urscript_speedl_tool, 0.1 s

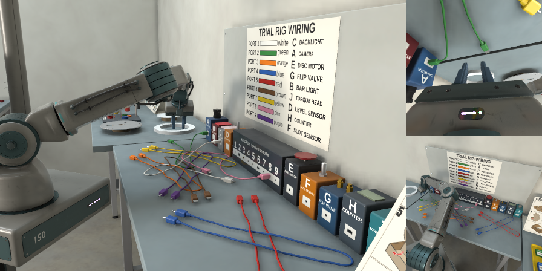R -103 311 1435, -8 86 50, -99 -1 -15, 30. Base. Camera 1237, 0 24 97, 100 0 0

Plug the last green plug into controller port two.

speedl(in_tool([0.010, 0.070, 0.005, -0.54, 0.01, -0.94]), a=5)
rq_move(186)
set_base([0.000, 0.000, 0.00])
